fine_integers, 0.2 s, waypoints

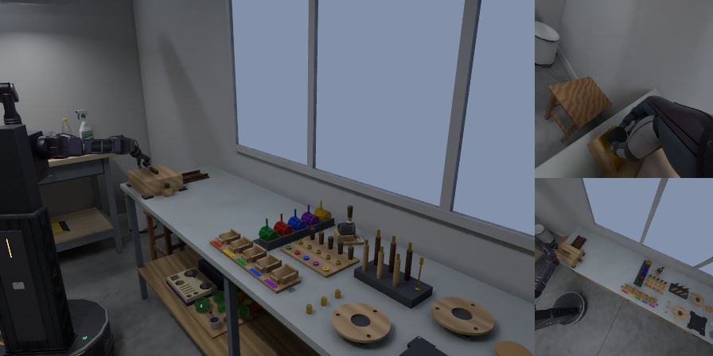R 647 -355 71, 0 0 -100, 82 -57 0, 12, tips 12 22 104, 14 55 105, 6 37 59, -8 35 52, -18 34 47. Base. Camera -1639 -1031 732, 95 -3 -31, -4 -100 -2
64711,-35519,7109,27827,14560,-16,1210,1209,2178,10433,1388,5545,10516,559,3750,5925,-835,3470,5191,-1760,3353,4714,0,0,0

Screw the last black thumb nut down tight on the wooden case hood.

64744,-35424,7119,27756,14617,-56,1759,283,1908,10340,2108,5801,10422,558,3747,5842,-844,3469,5136,-1760,3356,4681,18,52,3
